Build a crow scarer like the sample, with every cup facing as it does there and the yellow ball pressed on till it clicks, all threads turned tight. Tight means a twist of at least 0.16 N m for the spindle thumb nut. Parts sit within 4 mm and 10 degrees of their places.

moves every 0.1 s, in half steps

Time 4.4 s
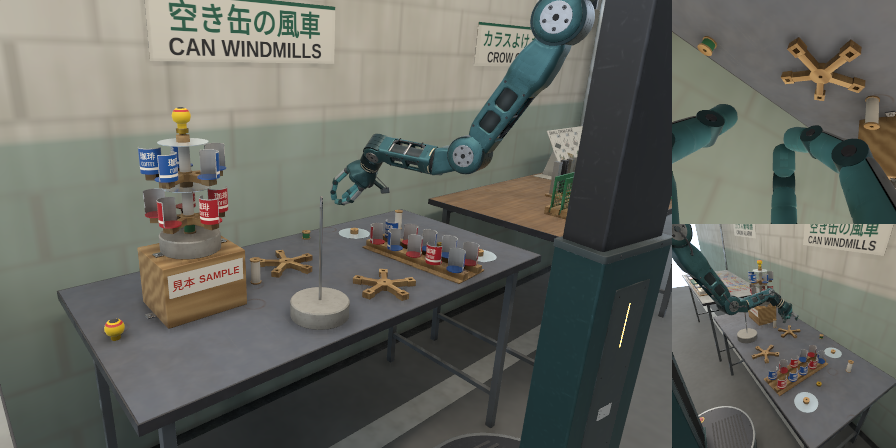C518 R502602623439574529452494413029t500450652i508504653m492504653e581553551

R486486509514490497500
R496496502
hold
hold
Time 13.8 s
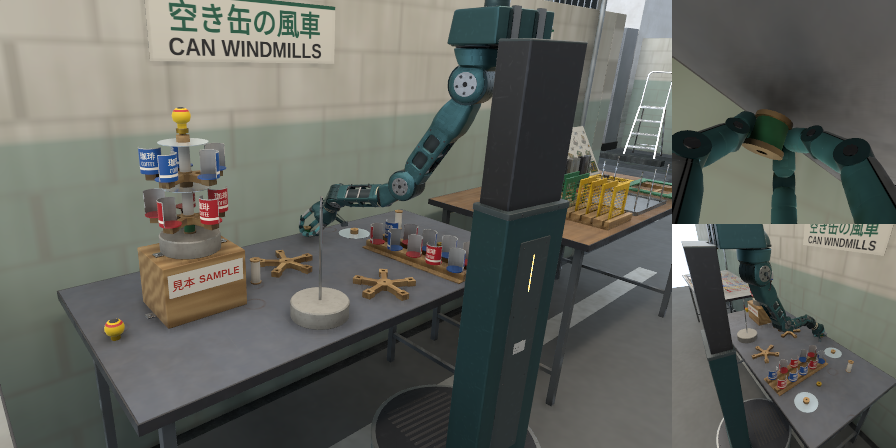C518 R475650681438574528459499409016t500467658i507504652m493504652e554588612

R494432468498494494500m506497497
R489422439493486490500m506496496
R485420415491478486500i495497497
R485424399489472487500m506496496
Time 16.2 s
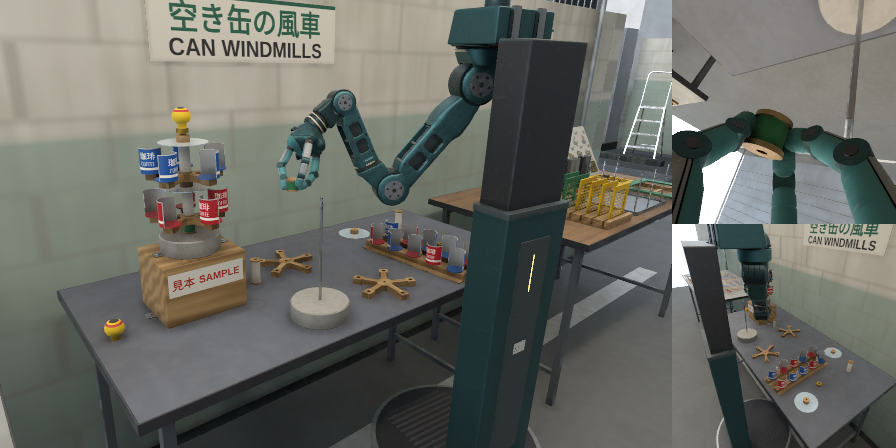C518 R477571542487577437597496475016t500467658i507504652m494503651e538582580

R517452405491468511500
R512466431490478507500
R508478460494488504500
R503490484
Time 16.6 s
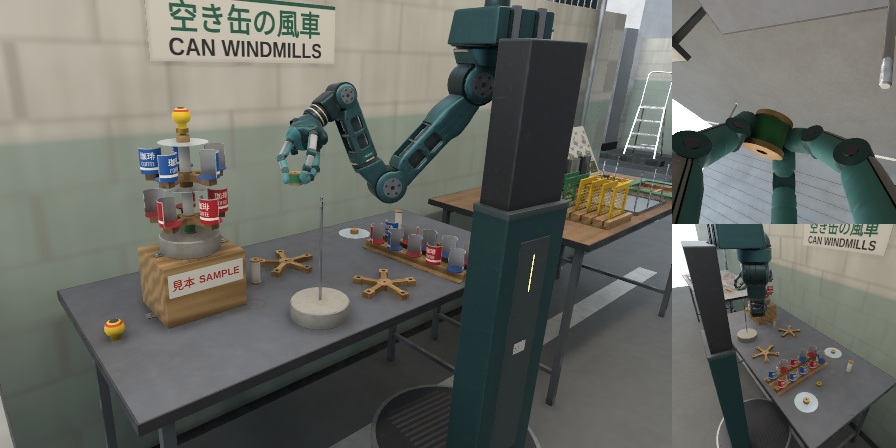C518 R480564529493573432599500489016t500467658i507504652m494503651e535579574

R500496496498498502500
hold
hold
R523506519502500498500
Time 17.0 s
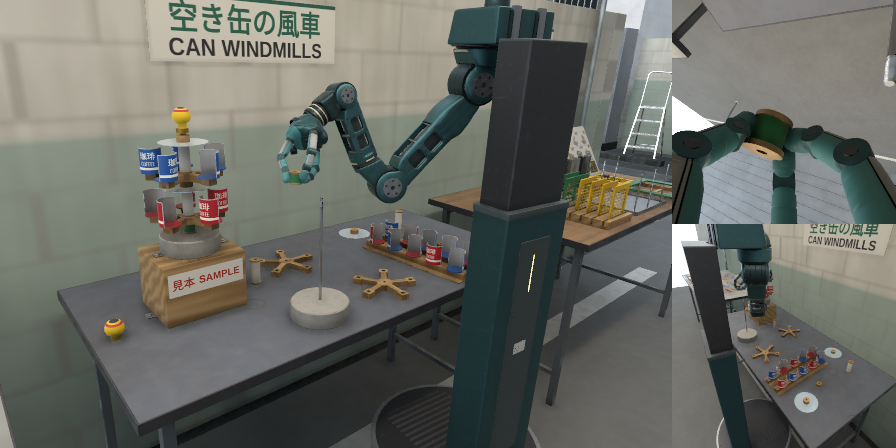C518 R480564529493573432599500490016t500467658i507504652m494503651e535579574

R546512538504500496500
R559518547504502496500
R556522545504500496500
R546528538504500498500
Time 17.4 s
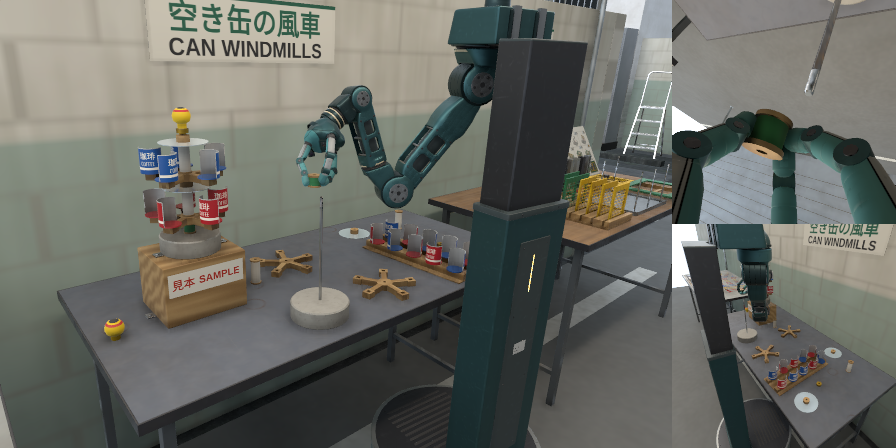C518 R492568538494575434599498489016t500467658i507504652m494503651e540584579

R531530526
R517522513
R506508504
hold
hold
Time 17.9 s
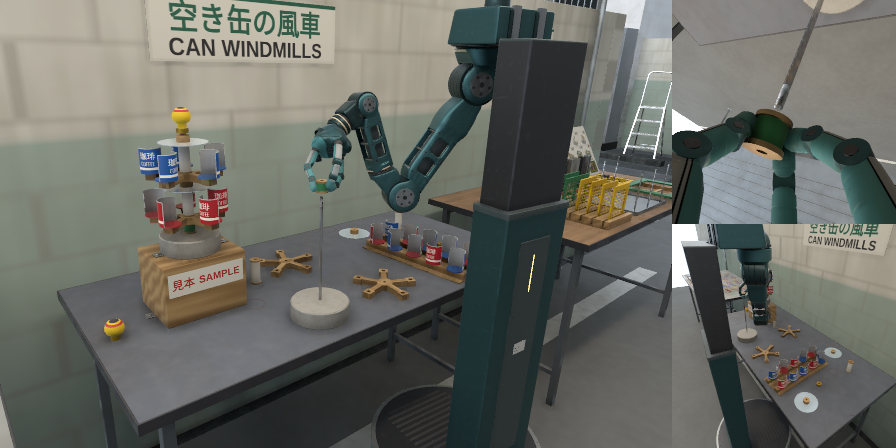C518 R495572541494575435599498489016t500467658i507504652m494503651e545587581

R500508498
R500516498500498498500
R500520498
R498516500
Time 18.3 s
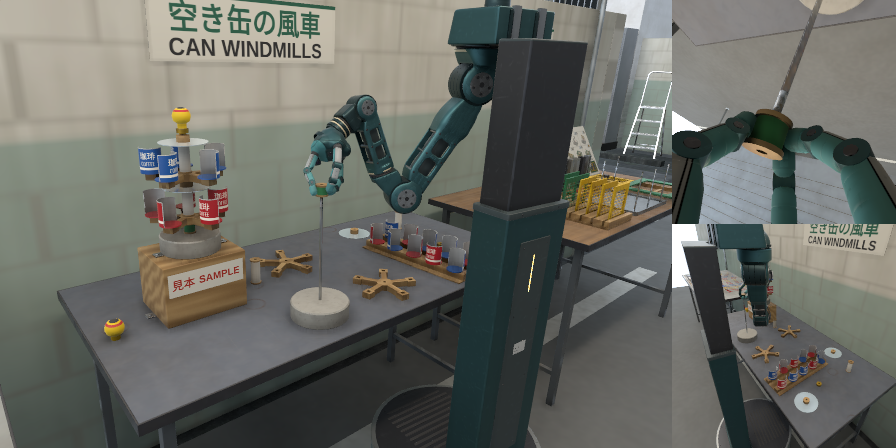C518 R495575541495575434599497490016t500467658i507504652m494503651e547588581

R500510500
hold
hold
hold
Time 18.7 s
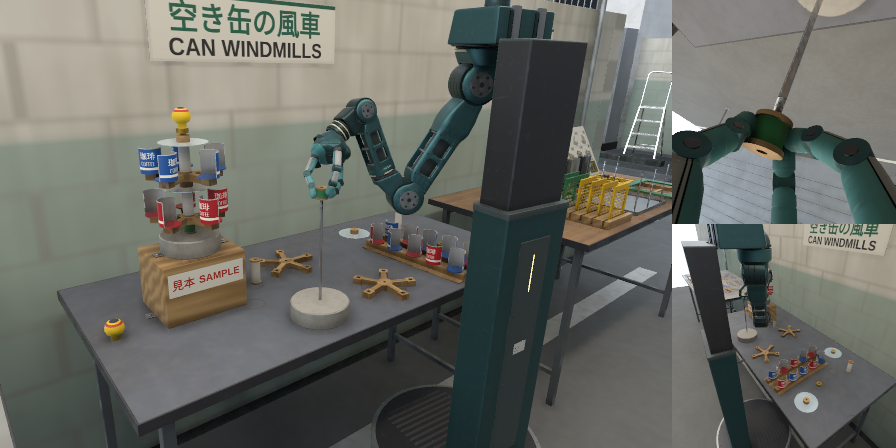C518 R495576541495575434599497490016t500467658i507504652m494503651e548589581

R500526500
R500554500
R502574500
R502578500500500502500
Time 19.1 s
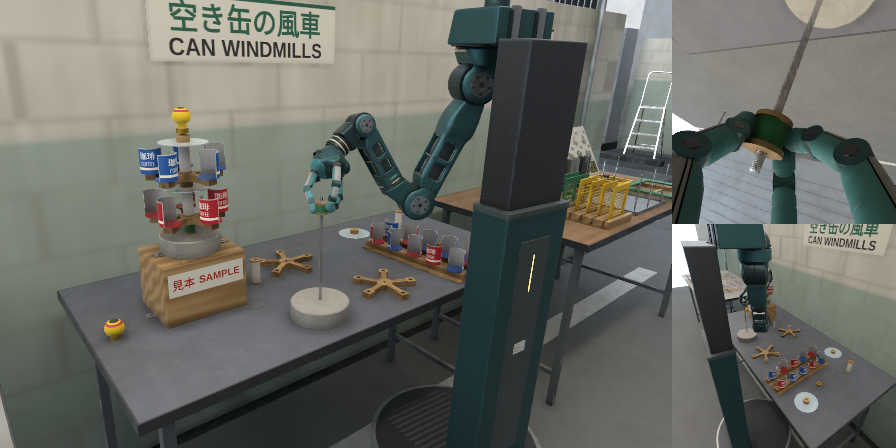C518 R495588541496575434599497490016t500467658i507504652m494503651e556593582

R500582500
R500580500
R500580500
R502582500
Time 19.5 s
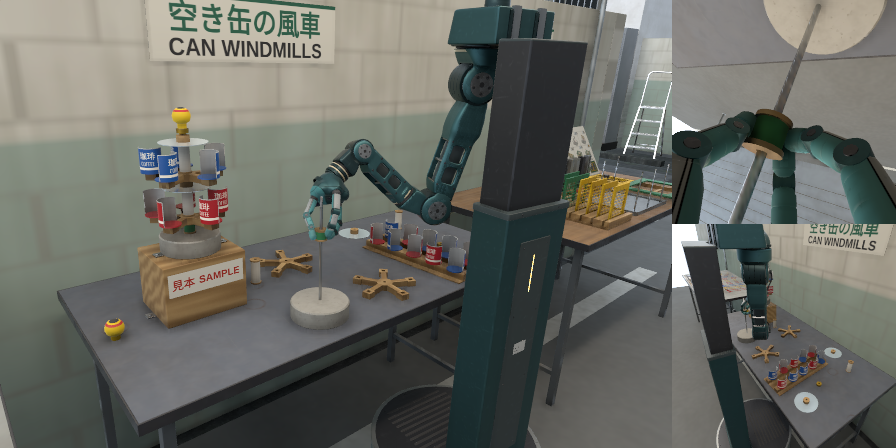C518 R495605540495575434599497490016t500467658i507504652m494503651e568597584

R502582500
R502582500
R500580500
R500580500
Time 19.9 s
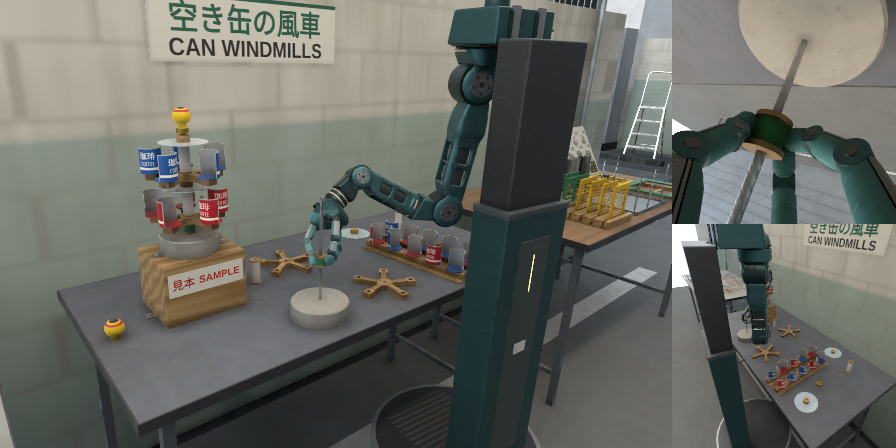C518 R495622540495575434599498490015t500467658i507504652m494503651e577599585

R500580500
R502580500
R502574500
R502566500
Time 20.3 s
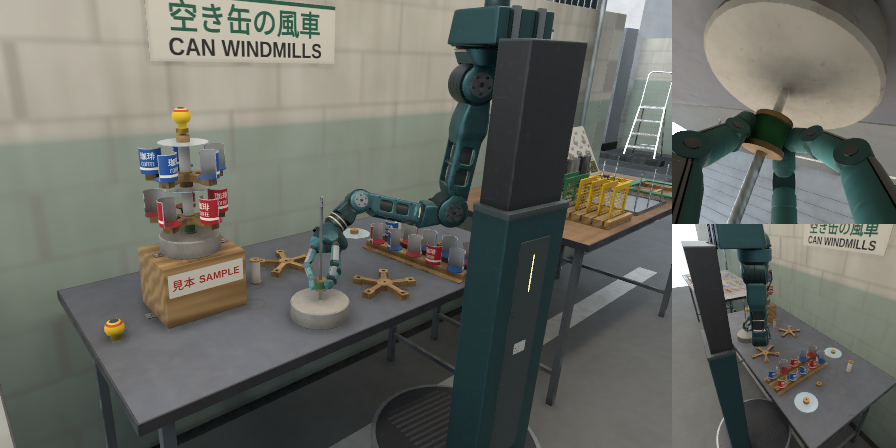C518 R495638541495575434599498490015t500467658i507504652m494503651e581599586

R502550500m502499499
R500534500m503498498
R500516500
Rm503498499
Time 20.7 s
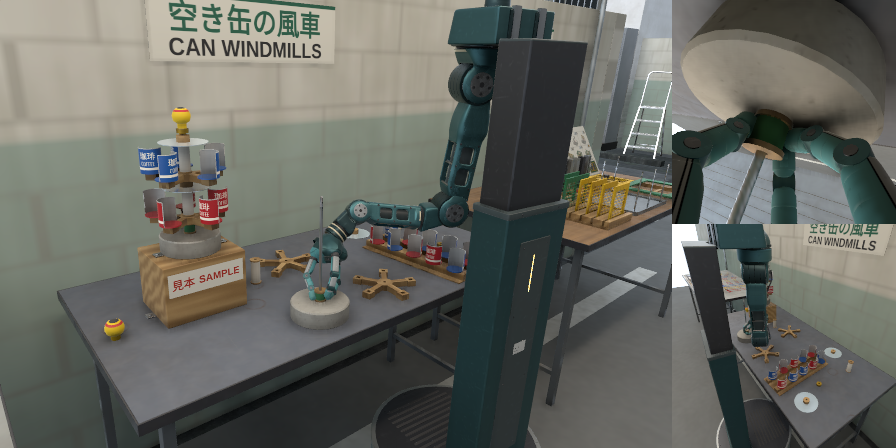C518 R495644541495575434599498490016t500467658i507504652m494504651e581599586

Rm504498497
Rm505497497
Rt500496499i500500501m500500501
Ri498499500
Ri497498500
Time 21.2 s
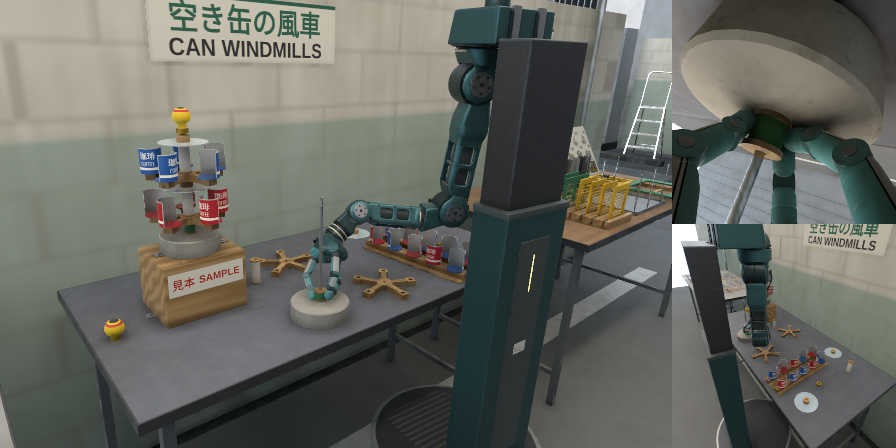C518 R495644541495575434599498490018t500464657i507504652m493504653e581599586

Rt500497498m500500501
Rt500496499i499499500m500500499
Rt500495499i501500500m501500499
Rt500490501
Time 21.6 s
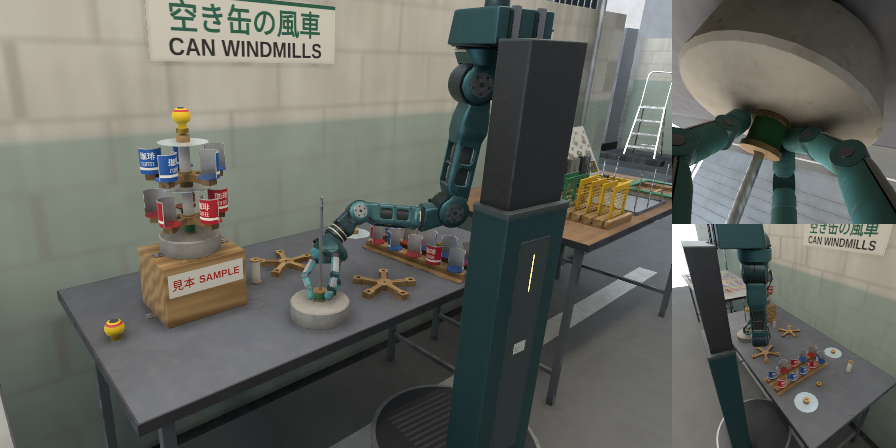C518 R495644541495575435599498490021t500460656i507504653m492505653e581599586

Rt500488501
Rt500494499
Rt500497498
R500500500t500497498
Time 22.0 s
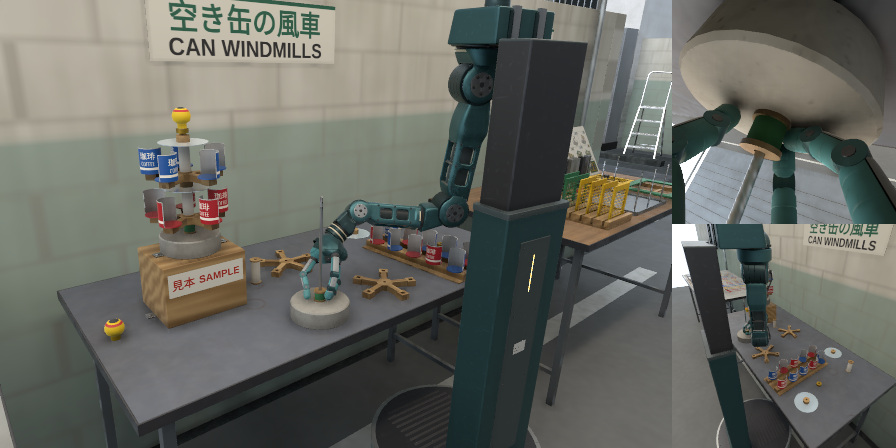C518 R495644541495575435599498490027t500452655i507504653m492505653e581599586

Rt500497498
Rt500500498
Rt500503499
R502498502t500504499
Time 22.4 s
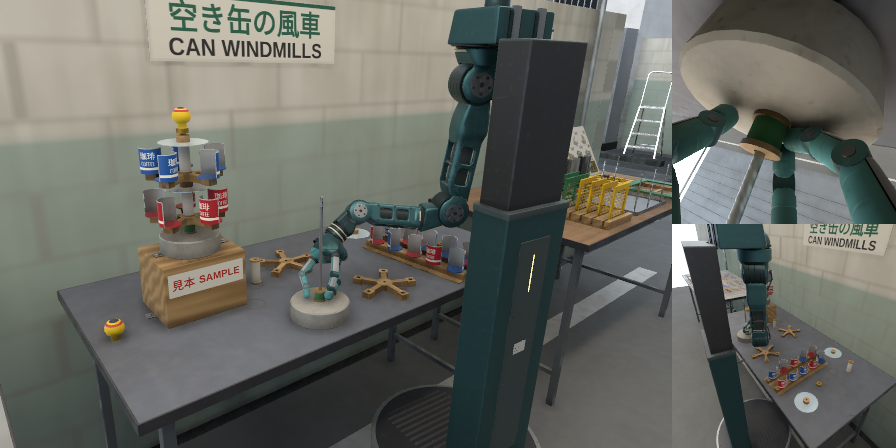C518 R495644541495575435599498490028t500451653i507504653m492505653e581599586

R505486512
R505472524
R504458542502502500500
R499454560504504498500
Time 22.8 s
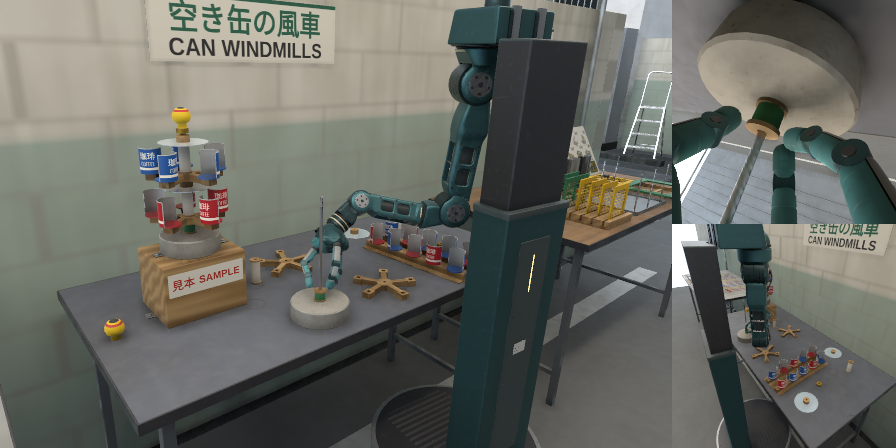C518 R496638547494576435599498488026t500453653i507504653m492505653e583599587

R483472587512514493500
R468496612517526489500
R459512626521534487500
R457522628521538485500
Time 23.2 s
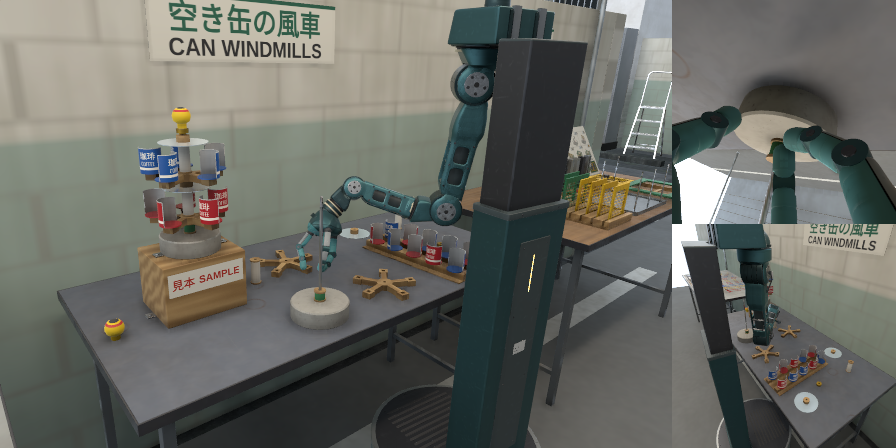C518 R489637571489584447595493469026t500453653i507504653m492505653e578599588

R455526629521542487500
R455526629519544489500
R457524630520544493500
R459522630518542495500
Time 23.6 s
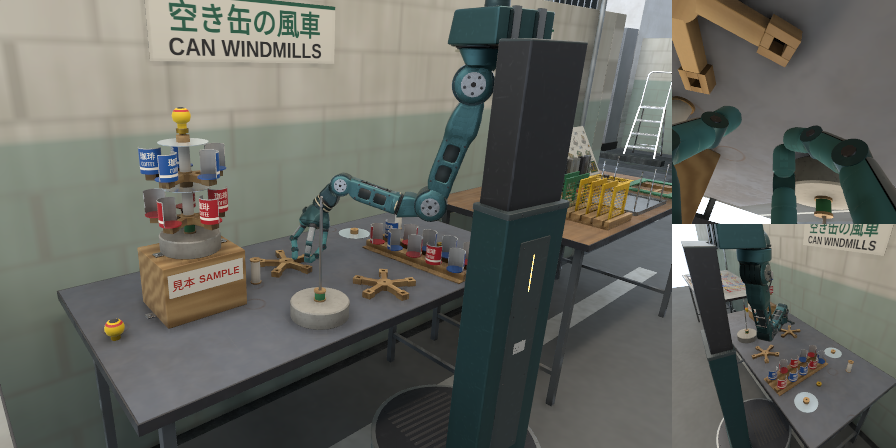C518 R480643599481591463580492440026t500453653i507504653m492505653e569597592

R461514630518542497500
R463504624518540499500
R473498592514530501500
R483498555510518501500
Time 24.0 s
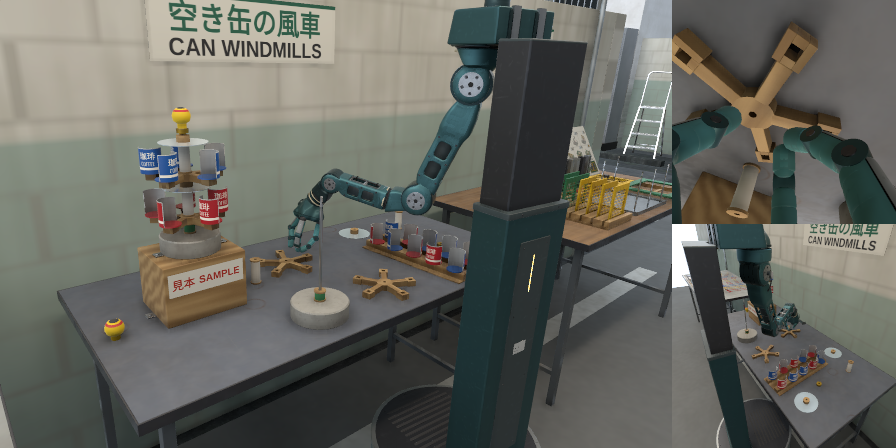C518 R473644622474594477563498422026t500453653i507504653m492505653e561594597

R491498524506508502500
hold
hold
R500500500500500500500
R500504500t500503500i497498500m503498500
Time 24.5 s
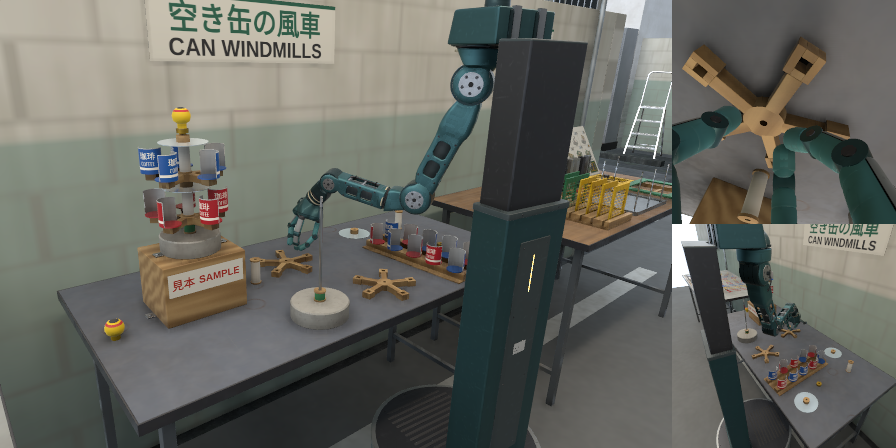C518 R473643624473594479561500421026t500453653i507504653m492505653e560594598

R500520500t500505500i496498500m504498500
R500538500t500505500
R500550500t500505500
R500550500t500506500
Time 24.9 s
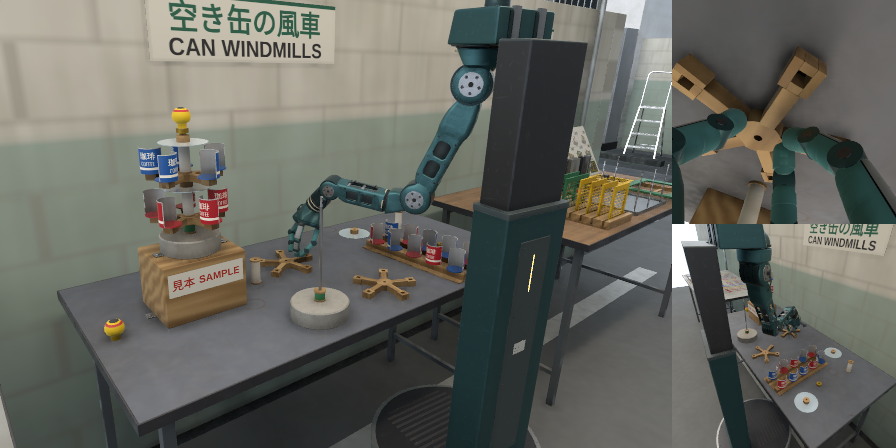C518 R472650624474594479561500421021t500458653i506504654m493504654e560594598

R498538502500502502500t500506500
R496522504t500506499
R498508504t500506499
R500502502t500506500
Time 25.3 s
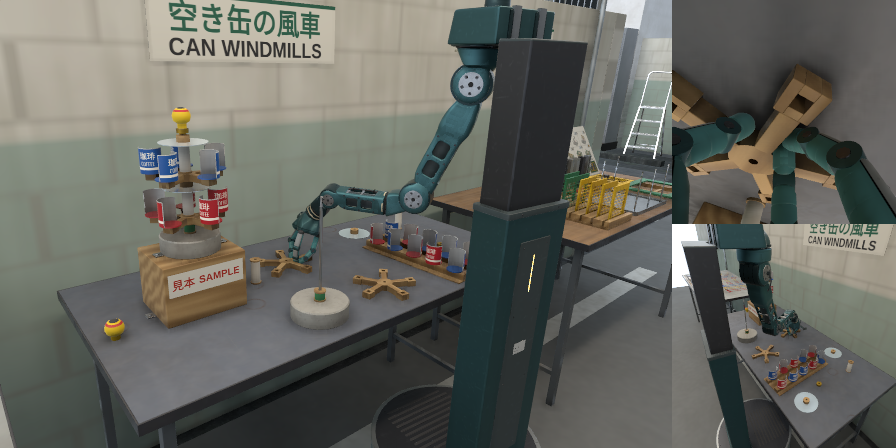C518 R472656624473594479561500420016t500466652i506504654m493504654e560594598

hold
Rt500504500
Rt500505500
R500502500t500505500
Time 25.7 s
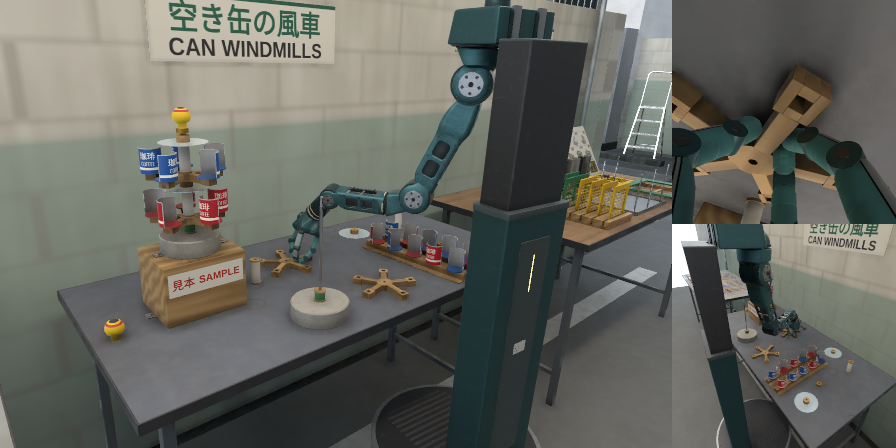C518 R472656624473594479561500420012t500471652i506503654m493504654e560594598

Rt500505500i498499499
Rt500509497i486492491m515491491
Rt500526486i466480469m535480468
Rt500540472i454474441m546473441
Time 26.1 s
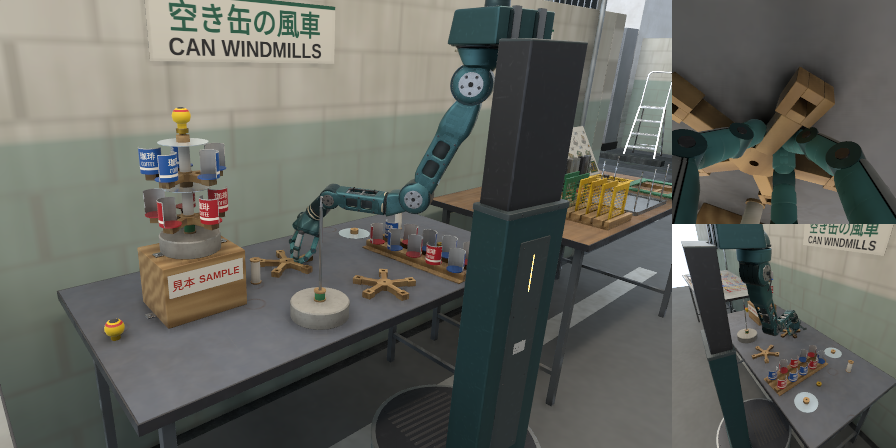C518 R472656624473594479561500420007t500476651i505503653m495503653e560594598

Rt500535477i457475448m543475448
Rt500531482i460477457m540477457
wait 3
R500478500
R500454498
